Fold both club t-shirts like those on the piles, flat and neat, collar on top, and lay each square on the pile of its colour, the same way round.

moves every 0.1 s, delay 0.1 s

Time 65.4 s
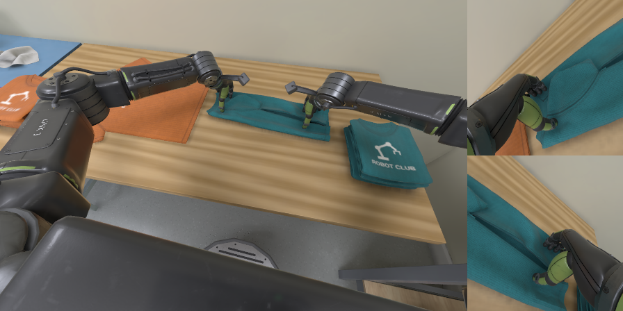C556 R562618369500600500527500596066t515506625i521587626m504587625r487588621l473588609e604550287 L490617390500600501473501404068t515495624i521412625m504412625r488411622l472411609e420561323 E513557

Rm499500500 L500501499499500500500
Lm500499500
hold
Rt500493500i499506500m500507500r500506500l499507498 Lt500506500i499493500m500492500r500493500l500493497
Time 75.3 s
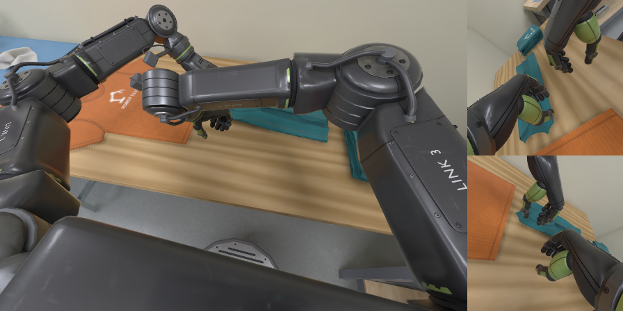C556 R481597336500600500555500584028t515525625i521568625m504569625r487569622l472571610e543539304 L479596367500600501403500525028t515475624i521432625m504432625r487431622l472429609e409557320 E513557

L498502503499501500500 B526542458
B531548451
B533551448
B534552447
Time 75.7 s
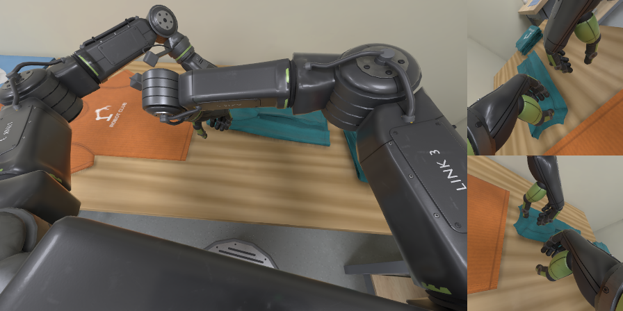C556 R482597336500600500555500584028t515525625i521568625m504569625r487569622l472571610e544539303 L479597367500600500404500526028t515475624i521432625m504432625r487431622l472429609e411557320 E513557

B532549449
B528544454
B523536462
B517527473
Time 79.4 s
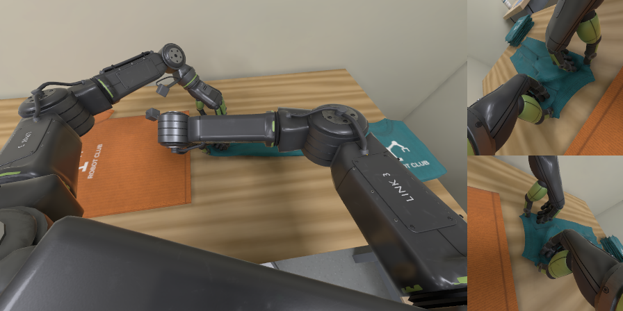C556 R481618335500600500555500583017t515531625i521563626m504563625r487563622l472564610e543562302 L479617367500600500404500527019t515470624i521436625m504436625r487438622l472435610e411566318 E513557

R499502496t500505500i500493500m500495500r500494500l501493500 L498501499t500496500i500505500m500504501r500506500l500506500
R498502496t500505500i500492499m500495500r500494500l500494500 Lt500496500i500505500m500504500r500506500l500506500
R498502496t500505500m500494500r500494500l500494499 Lt500496500i500505500m500505500r500506499l501506500
Rt500506500i500497499m500494500r500494500l500494499 L499501500t499495500i500506500m500506500r500506499l501506500
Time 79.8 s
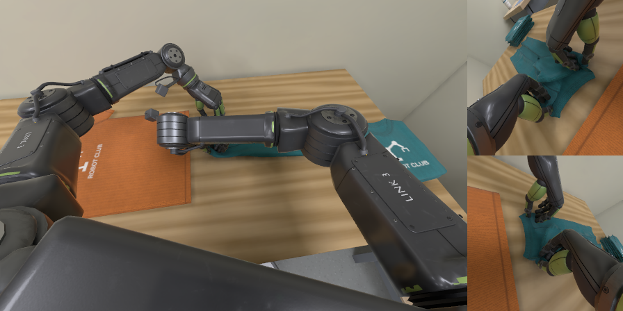C556 R480618335500600501555499583006t515536625i521558627m504558626r487555622l472556610e542562302 L478617367501600500404501527012t516467624i521440626m504440626r487445622l472443610e411566318 E513557

R500502497t500507500m500494500r500494500l500495500 Lt499495500i500506500r500506500l500506500
Rt500508499m500494499r500495499 Lt499494499i500507499m500506499
Rt500508499m500498499 Lt500493499i500508499m500507499
Rt501516494i499489497m500495497 Lt500493499i500508498m500507499
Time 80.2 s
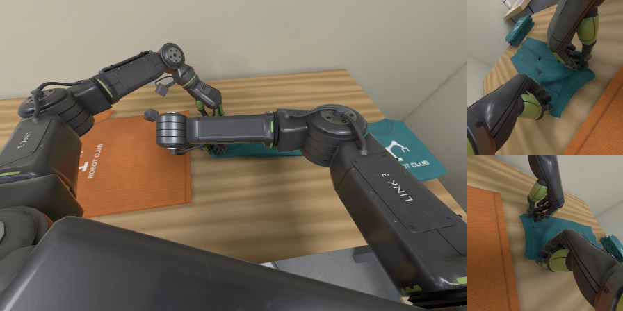C556 R480618335500600501555499583001t515539626i521557626m504553626r487548622l472550610e542562302 L478617367501600500404501527004t515464625i521444626m504444626r487452622l472450610e411566318 E513557

Rt503529487i499483494m501491496 Li499508498m500506499
Rt505540480i498475490m501486494 Lt500496500i499504499
Lt501484494i499509496m500505497
Lt503471487i498516493m501508495
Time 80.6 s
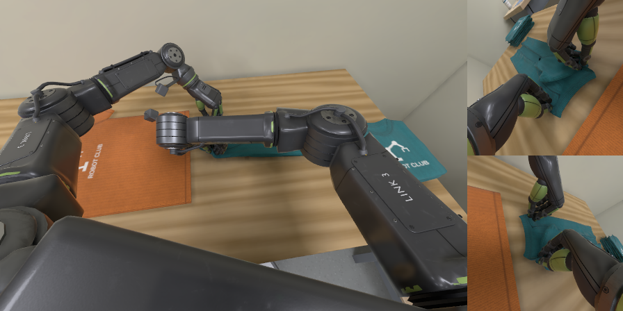C556 R480618335500600500555500583000t516542625i522555627m503553626r487547621l472549610e542562302 L478617367501600500404501527000t515462626i521449626m504448626r487453622l472451610e411566318 E513557

Ri498476489 Lt504462480i497522490m501511494
Rt504539480i498475489m503489495 Li497519491
Li496518491
Lt505470483
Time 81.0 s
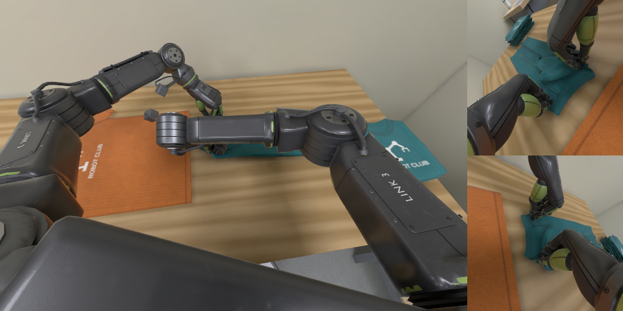C556 R480618334500600500555500583000t515543625i521556627m502550625r487547621l472549610e542562303 L478617367500600500404500527000t514454623i522453625m502448626r487453622l472451610e411566318 E513557

R501500498500500501500t504540480i497474489 L501499500500500501500
R501497498500500502500 L501496500500500502500
R502491499500500503500m503489494 L502491499500500504500
R503486499500500504500t504540479 L502485498500500505500
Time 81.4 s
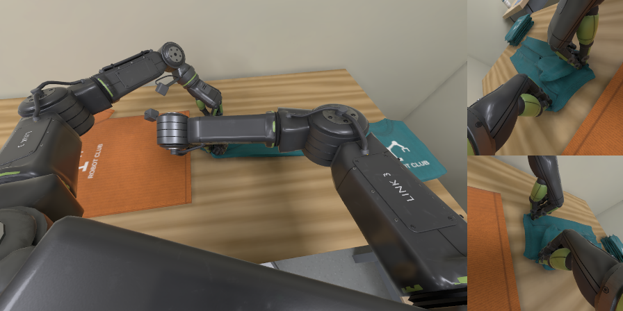C556 R480617334499600501555500583000t516543626i522555627m502548626r487547621l472549610e543562302 L478617367499600500404499527000t513452622i521452625m501448626r487453622l472451610e412565318 E513557

R503483498500500505500 L503482498500500505500m504513493
R502482498500500505500 L503482499500500505500
R503483499500500505500 L502483499500500505500
R502484499500500505500 L502484499500500505500
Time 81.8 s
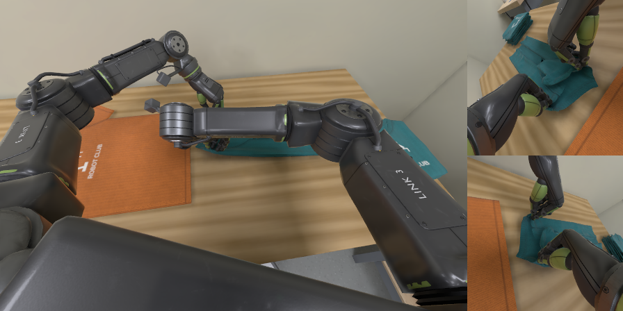C556 R481611334492600500555504583000t519543626i523555627m508549626r487547621l472549610e547559303 L479610367492600500404492527000t513451622i521452625m504447627r487453622l472451610e413562320 E513557

R502487499500500504500e507488502 L502486499500500504500
R501490499500500503500e504486502 L502490499t507473485
R501494499 L501495499500500501500e501494501
Lt504498500i499501499m498505497r500496500l501496500e501494501
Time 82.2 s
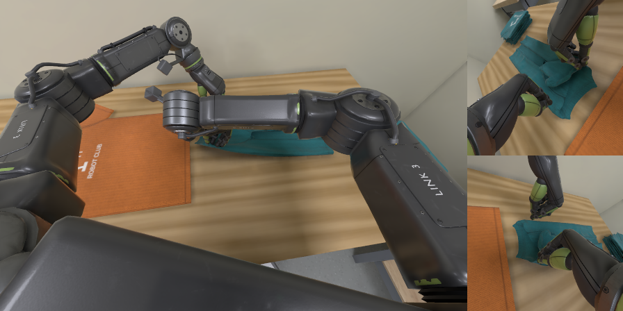C556 R481605334486599500555507583000t519543626i523555627m508549626r487547621l472549610e551554304 L479605367487599500405487527000t512450622i521454624m506447627r487453622l472451610e415558321 E513557

Lt503499500
Lt504491496i499505497m499507496
Li500506498
Lt504494497i501504499m501505497
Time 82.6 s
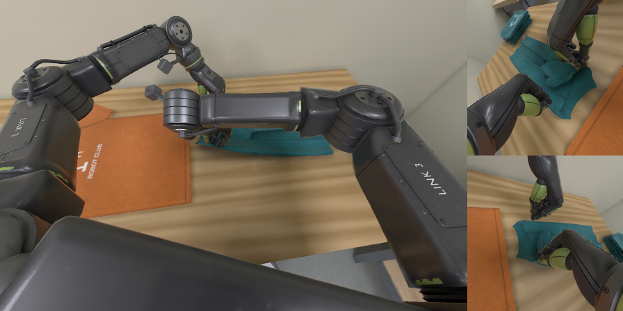C556 R481605334486599500555508583000t519543626i523555627m508549626r487547621l472549610e551554304 L479605367486599500405487527000t511451622i521451625m503447627r487450622l473447610e415557321 E513557

Lt503502500i501500500m500503498
Lt502505501i500498501m500502499
Lt501503500i500498500
Li500499500
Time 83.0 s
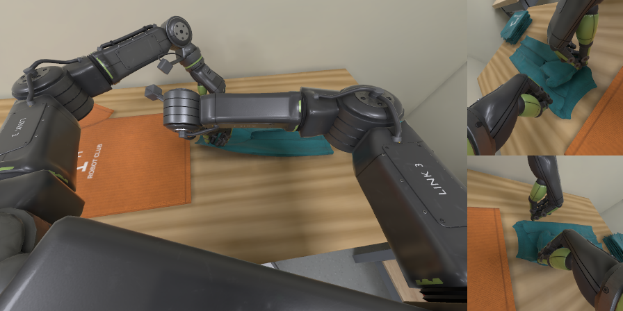C556 R481605334486599500555508583000t519543626i523555627m508549626r487547621l472549610e551554304 L479605367486599500405487527000t512453622i522451625m503447626r487449622l473447610e415557321 E513557

hold
hold
Lt501502501i501499501
hold
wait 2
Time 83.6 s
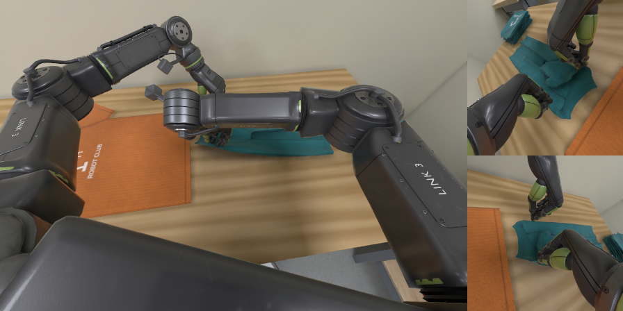C556 R481605334486599500555508583000t519543626i523555627m508549626r487547621l472549610e551554304 L479605367486599500405487527000t512453621i523450626m503448626r487449622l473447610e415557321 E513557

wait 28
Lt501502500
hold
hold
hold
hold
hold
hold
hold
hold
hold
Lt501501501
hold
hold
hold
hold
hold
hold
hold
hold
hold
hold
hold
hold
hold
R500501499500500499500 L500499498t501502501r500499500
R500504499 L499499498500500498500t501509502i500494502m500495500r500494500l499494500
R500509499500500497500 L497500497500500497500t501520502i501484502m500487500r500486501l499489500
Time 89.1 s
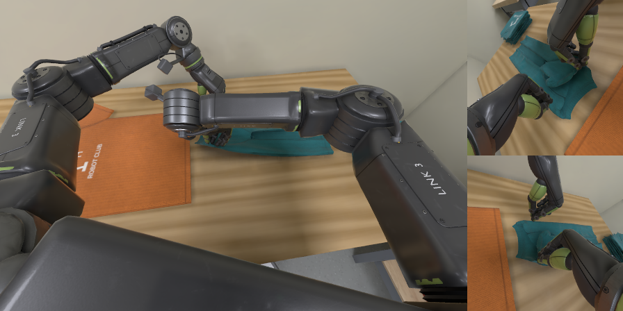C556 R481606334487599500555507583000t519543626i523555627m508549626r487547621l472549610e551554304 L479605367486599500405487527000t512454621i523450626m503448626r487449622l473447610e415557321 E513557

R500512500500500496500 L496501496501500496500t501525501i500478501m500482500r500482501l499481500
R499513500500500495500 L496501496501500495500t500519500m501488499r500488499l500488500
R499513499500500495500 L495501496500500495500t500510501i499487499m501490500r500492499l501491500
R499513499500500495500e488509498 L495502496500500495500t501503501i499495499m501495500r500495499l501495499
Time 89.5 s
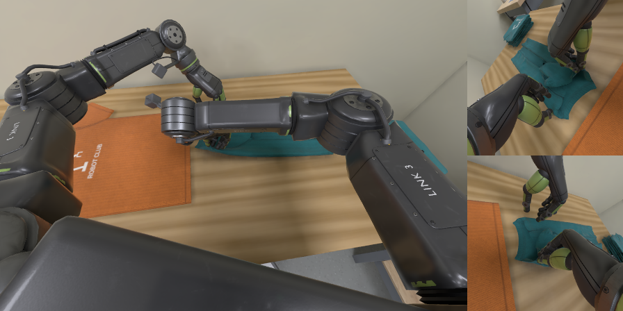C556 R481611334492600500555504583000t519543626i523555627m508549626r487547621l472549610e547556304 L477606366492600500404492527030t513476623i523432628m503432626r487432622l472430610e411559319 E513557

R500513500501500495500e491514497 L496501496500500495500i499499499
R500510499e494514497 L497501496500500496500
R500506499500500498500e494509498 L498500497500500498500i499500499r500499500l500499500
Re495505499 L500500498t501499500i499500499m500501499
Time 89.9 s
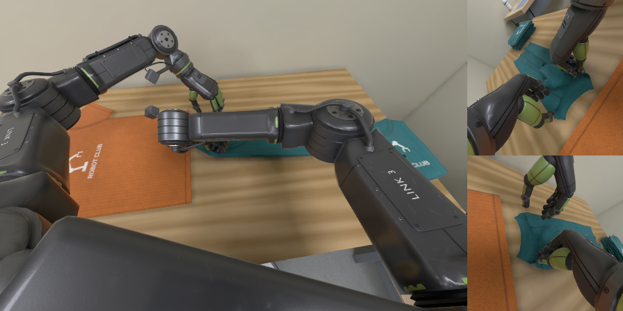C556 R481617334499600500555500583000t519542626i523555627m508549626r487547621l472549610e544560303 L476607365499600500404499527037t514480624i522427626m504427626r487428622l473426609e408561317 E513557

hold
hold
R501500499
Rt501540480
R501500499t499527487i497486494m497496496r500506501l499505501
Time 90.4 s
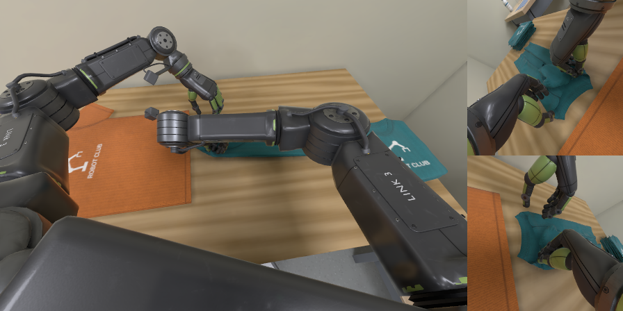C556 R481617335500600500555500583000t519542626i523555627m508549626r487547621l472549610e543561302 L475607365500600500404500527036t515479624i521427625m504428625r487427622l473425609e407561317 E513557

R502500500t497502497i498501498m497509499r499517502l498513501
R502500501t496484499i499513499m498518500r499520502l500520500
Rt497481499i498514498m499522501r501513500l500517499
R502499501t497477499i499515498m499517500r501508499l502511499
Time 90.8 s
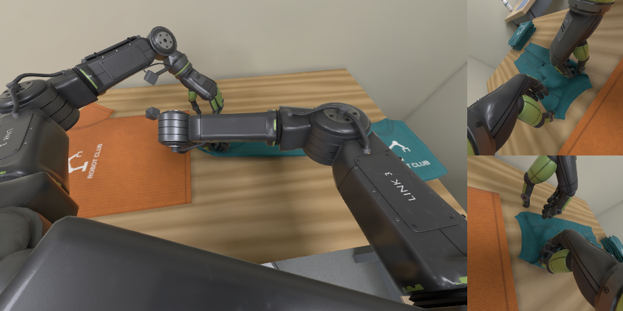C556 R481617335500600500555500583008t516537624i522562626m505560625r486564623l471564610e543561302 L476607365500600500404500527036t515479624i521427625m504428625r487427622l473425609e407561317 E513557

Rt498483498i499506499m498513499r501505499l501506499
Rt499495500i500501500m499508500
R501499500t500502501i500498501
R502499501
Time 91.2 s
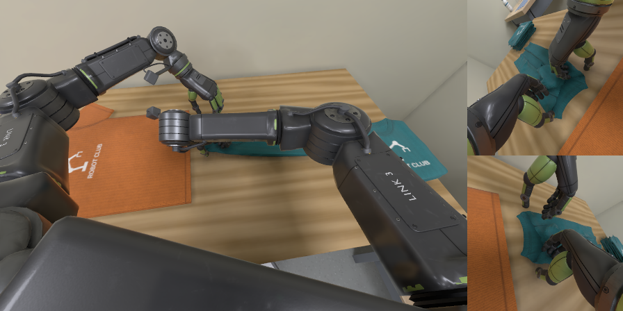C556 R481617335500600500555500583039t514519624i521572625m503575624r488570622l472573609e544561302 L476607365500600500404500527036t515479624i521427625m504428625r487427622l473425609e407561317 E513557

R502498501m500501501
R500495500m500500501
R498492499m500499501
R497487498m500497501
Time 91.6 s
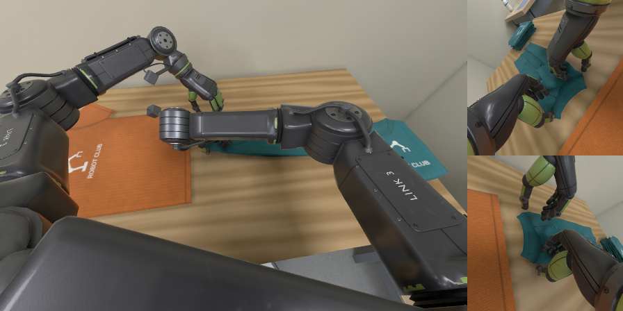C556 R481616336500600500555500583035t515523625i521571626m503575625r488570622l472573609e544561302 L476607365500600500404500527036t515479624i521427625m504428625r487427622l473425609e407561317 E513557

R497484497m500496500
R496482497
R496482497
R497486498
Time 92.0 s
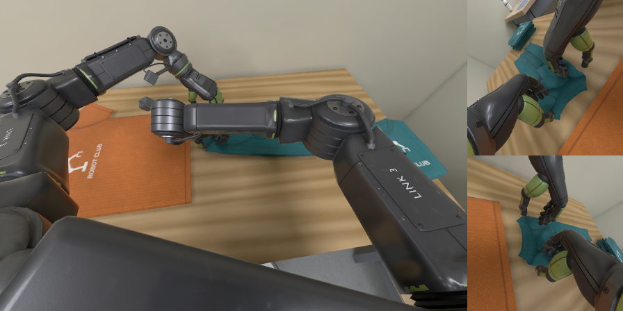C556 R480610335500600500555500583033t515523625i521570626m503571625r488570622l472573609e543558303 L476607365500600500404500527036t515479624i521427625m504428625r487427622l473425609e407561317 E513557

R498490498
R500494499
R501497499
hold
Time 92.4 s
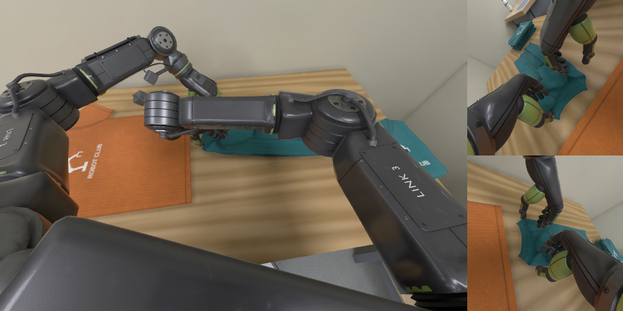C556 R479607335500600500555500583033t515523625i521570626m503571625r488570622l472573609e542555303 L476607365500600500404500527036t515479624i521427625m504428625r487427622l473425609e407561317 E513557

hold
R501499500500499500500 L500497500500499500500t500498500i500501500r500502500l500502500
R503499502501498500500 L500496501t501489498i499506499m500503499
R505499504501495500500 L499494503500497500500t500496500i500502500m500501500
R507500506501493499500 L499492504500496500500t501488498i500507499m500504499
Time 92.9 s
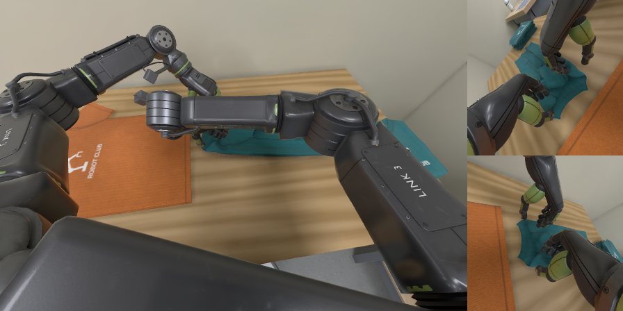C556 R480607336500600501553500585033t515523625i521570626m503571625r488570622l472573609e542555303 L475606365500600500403500526028t515473623i521431625m504429625r487429622l472427609e407561317 E513557

R507501507501492499500m501499500 L498490505500495500500t500505502i500498501m500500501
R507502507501491499500e511502501 L497489505500495500500
R507504506501491500500 L497489506501495500500
R506505505501491500500 L498490506501495500500i500499500
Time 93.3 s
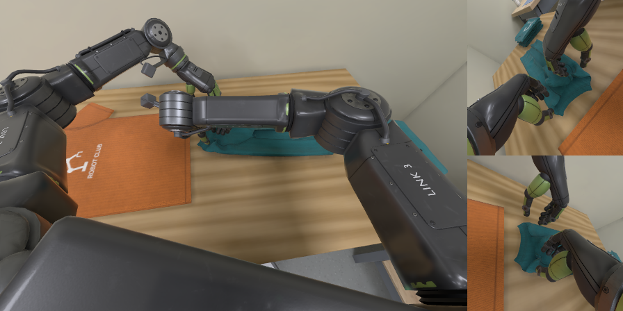C556 R482608340501600502542498591032t515523625i521570626m504570625r488570622l472573609e547555304 L474602368500600500402500519030t515475625i521430626m504430625r487429621l472427609e407559317 E513557

R505506503501492500500 L498490506500494500500t500501500
R505508503501494500500 L497490506500494500500
R504514502501496500500e504514499 L497490505500495500500
R503519501e502524497 L498491505500496500500
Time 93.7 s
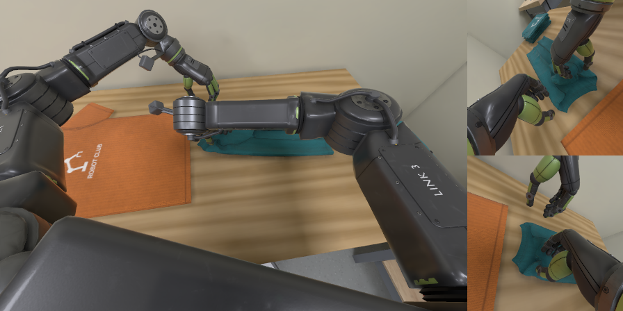C556 R484611342501600503532497595032t515523625i521570626m504570625r488570622l472573609e552556304 L473599371500600500401500510032t515477625i521430626m504430625r487429621l472427609e406558317 E513557

R502517500e500520497 L499493503500497501500
R502510500 L500495501
R501504499 L500497499500499500500
R501501499r500501500 L501498499
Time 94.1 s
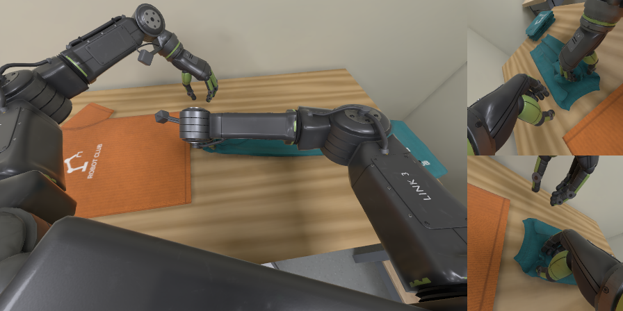C556 R484618342501600503532496595032t515523625i521570626m504570625r488570622l472573609e553563303 L472597372500600500400500507032t515477625i521430626m504430625r487429621l472427609e406556317 E513557

Rm499501500
hold
Rt501501500
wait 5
Rm501501501r500501499
R501501498t501491499i501510499m501511500r500511499l500509500
Rt501486499i501515499m501516500r500516499l500511500
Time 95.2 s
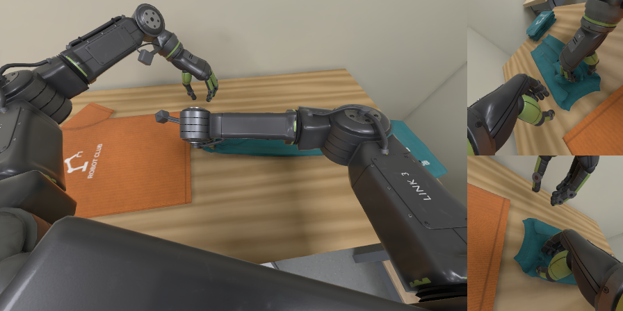C556 R484618342501600503532497595033t515523625i521570626m504570625r488571621l472573609e553563303 L472597373500600500400500506032t515477625i521430626m504430625r487429621l472427609e407556317 E513557

R500501497t501485499i501516499m500517500r500516499
R499501496t500487500i500511499m500512500r500511500
R499500495t500491500i500506500l500502500
R500500496t500497500m500506500r500502501l501500500
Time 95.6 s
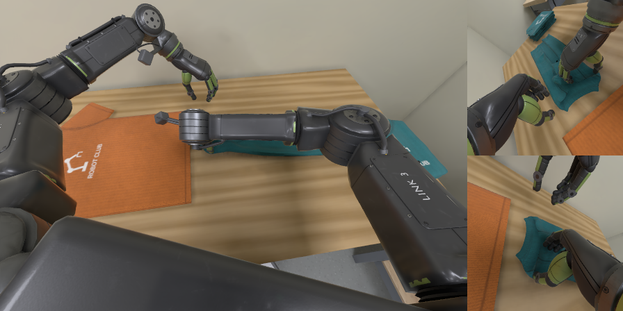C556 R484618342501600504532496595064t516508624i522587624m504587625r488589621l472584609e552563303 L472597372500600500400500506032t515477625i521430626m504430625r487429621l472427609e406556317 E513557

R500500496t500511500i499494501m500498500r500492501l500498500
R500500496t501524498i499486500m500493500r500490501
R500500496t502535494i499480499m500488499l500498500
R499500495t502530493i500482498m500489499r500495500l500498500
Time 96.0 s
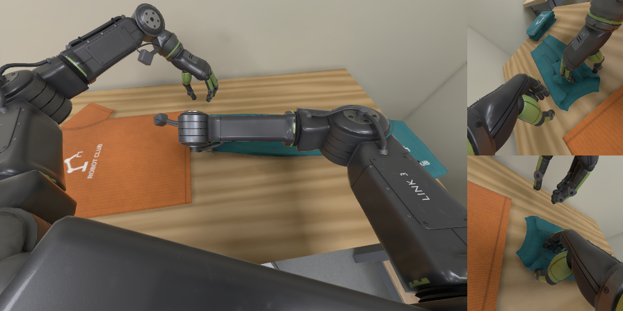C556 R484618340501600504532496595047t516521623i521580625m505585625r488583622l472582609e552563303 L472597372500600500400500506032t515477625i521430626m504430625r487429621l472427609e406556317 E513557

R499498496t500514497i500490499m500490500r500493500l500494500
R500493497t499499502m500493500r500490500l500491500 L500499499
R500487498t499492504i500500501m500495501r500490500l500491500
R501481499t499492504m500497501r500492500l500493500
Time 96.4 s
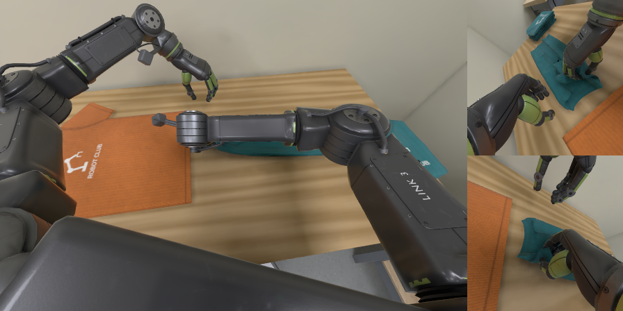C556 R484616339501600503532497595016t516539620i521566624m505574624r488573622l472575609e552562303 L472597372500600500400500506032t515477625i521430626m504430625r487429621l472427609e406556317 E513557

R501477499t499493503i500501501r500495500l500495500
R501475499t499486502i500505501r500503500l500503500
R500477500t499478501i500515501m499510500r500515500l501514500
R501482499t500481501
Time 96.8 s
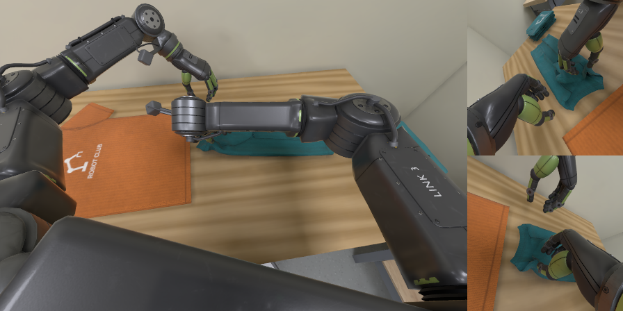C556 R484607339501600503532497595029t515527624i521570625m505572625r488570622l472572609e552558304 L472597372500600500400500506032t515477625i521430626m504430625r487429621l472427609e406556317 E513557

R501487499
Rm500503500l500503500e498501500
hold
hold
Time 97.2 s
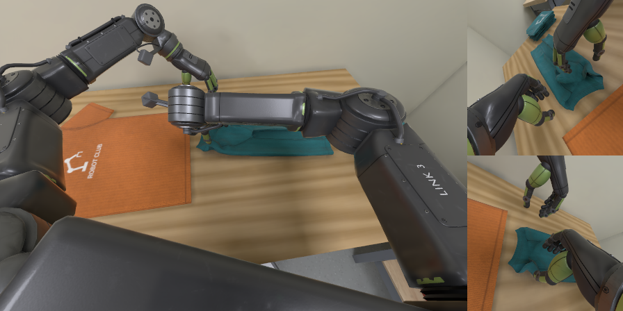C556 R484603339501600503532497595056t515511625i521582626m504582625r488583622l473584609e553555304 L472597372500600500400500506032t515477625i521430626m504430625r487429621l472427609e406556317 E513557

hold
R503497498t500511500i500491500m500490500r500490500l500491500
R505494497t500506500i500498500m500499500r500494500l500494500
R510489495t501517498i500492499m500496499r500494500l500495500e508487501
R515484493499499500500t500504500i500494500m500495500r500495500l500496500e514479501
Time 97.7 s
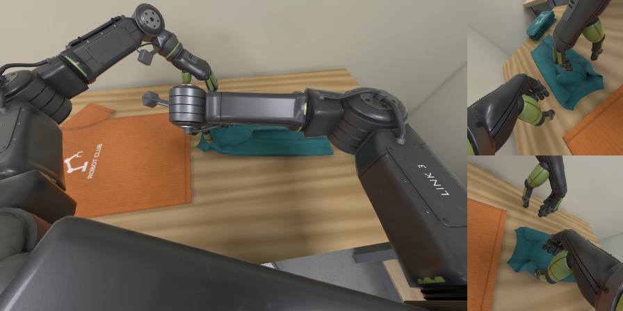C556 R484602339501600503532497595044t515517625i521577626m504576625r488576622l473578609e553555304 L472597372500600500400500506032t515477625i521430626m504430625r487429621l472427609e406556317 E513557

R520478491t500503500i500495500m500495500e521477500 Le501500501
R524474489499498501500t499499500i500496500m500496500l500496500e525474498
R531473487498498501500t500505499i500497499e533473495
R536473486498498501500t501517496i500491498m500496499e536473492
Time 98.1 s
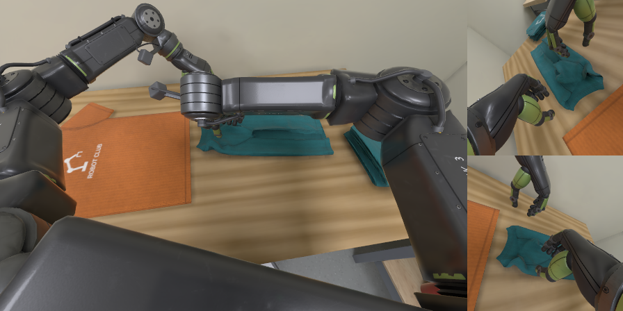C556 R492594336500600502530498595034t515523624i521572625m504573625r488572622l472574609e562545304 L472597372500600500400500506032t515477625i521430626m504430625r487429621l472427609e406556317 E513557

R540477485498498500500t500503500i500498500m500499500e540475488
R543480485499498500500t500508498i500495499m500496499e541481485
R545484484t499490502i500505501m500500501
R546485484i500504501
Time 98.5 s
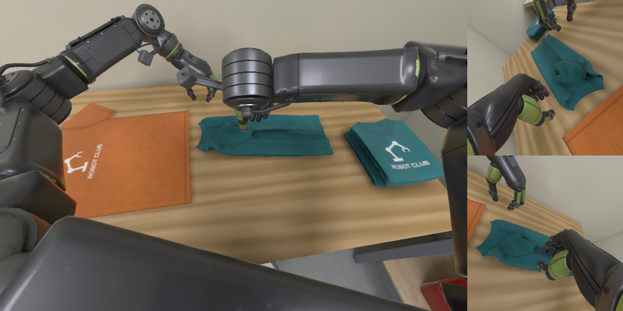C556 R509584330500600501527500596022t516532623i521566625m504570625r488571622l472573609e580535299 L472597372500600500400500506032t515477625i521430626m504430625r487429621l472427609e406556317 E513557

R546486485
R547486485499499499500
R548487485
R549487485500499500500
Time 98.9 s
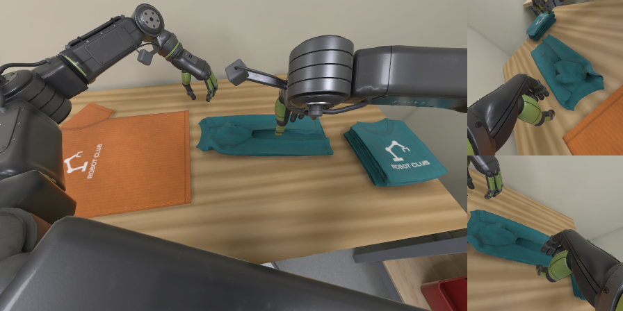C556 R529578324500600500526500596031t515524624i521570625m504571626r488571622l472573609e599533288 L472597373500600500400500506032t515477625i521430626m504430625r487429621l472427609e406556317 E513557

R549489485
R550490485
R552491485500499499500
R553491485
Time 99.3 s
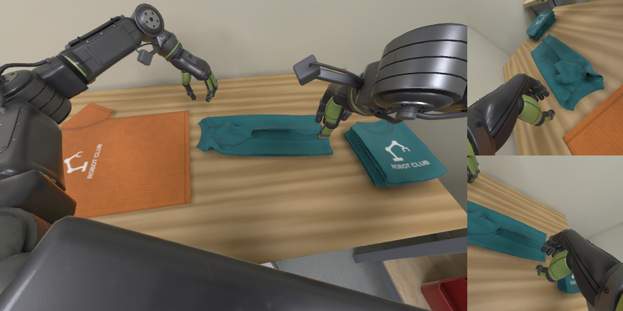C556 R550574318499600500525500597032t515524624i521570625m504571626r488571622l472573609e617534271 L472597373500600500400500506032t515477625i521430626m504430625r487429621l472427609e406556317 E513557

R554492486
R554493486499499500500
R554495486
R552496487
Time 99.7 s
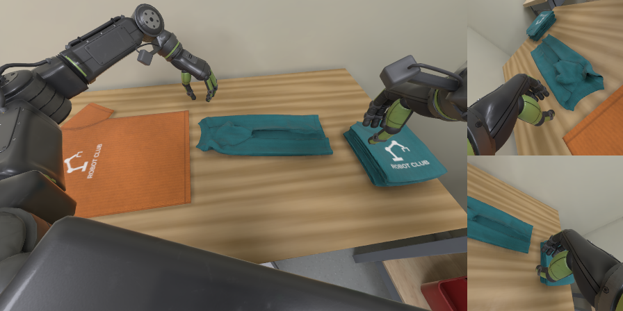C556 R573571313500600500524500597032t515524624i521570625m504571626r488571622l472573609e630539246 L472597373500600500400500506032t515477625i521430626m504430625r487429621l472427609e406556317 E513557

R547497489
R541497491
R532498492500499499500
R525499494
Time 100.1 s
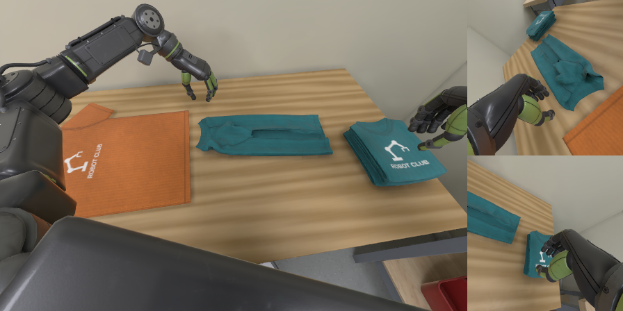C556 R593570308499600500523500597032t515524624i521570625m504571626r488571622l472573609e633544226 L472596373500600500400500506032t515477625i521430626m504430625r487429621l472427609e406556317 E513557

R517499496
R510499497
R504499498
hold
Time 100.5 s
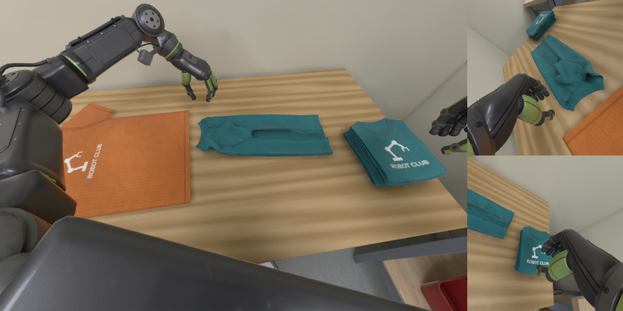C556 R601570307500600500522500597032t515524624i521570625m504571626r488571622l472573609e633545219 L472597373500600500400500506032t515477625i521430626m504430625r487429621l472427609e406556317 E513557

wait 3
R498498499
R497499500
R498499500
hold
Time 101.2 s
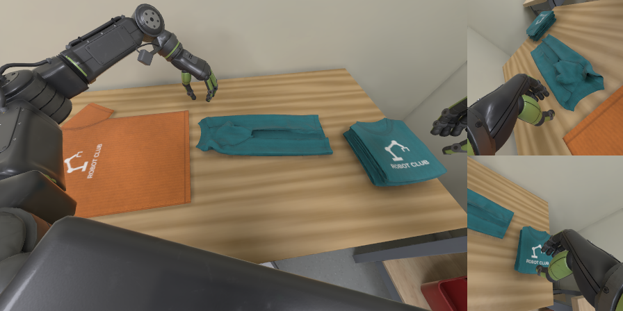C556 R601569307500600500523500597032t515524624i521570625m504571626r488571622l472573609e633545219 L472596373500600500400500506032t515477625i521430626m504430625r487429621l472427609e406556317 E513557

hold
E492500
E468499
E435497
E403496
